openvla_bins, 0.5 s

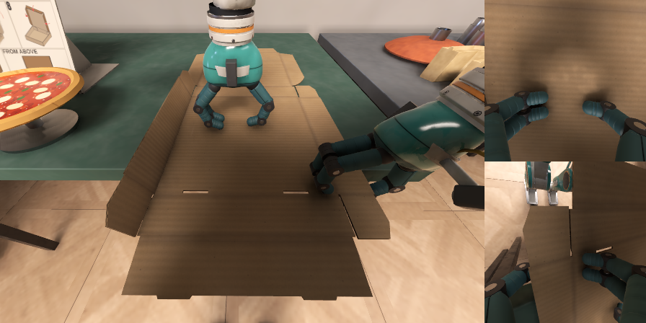R 143 43 258, -42 58 70, -91 -28 -32, 45, tips 0 -32 129, 12 30 130, -12 30 130. L -14 -74 343, 0 64 77, 100 1 -1, 45, tips 0 32 129, 12 -30 130, -12 -30 130. Base. Head 0 50. Camera 217, 0 -64 -76

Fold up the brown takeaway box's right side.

127 118 116 128 128 128 92 128 128 128 128 128 128 128 128 129 128 128 128 128 128 128 97 128 128 128 128 127 129 128 127 130 128 128 128 128 128
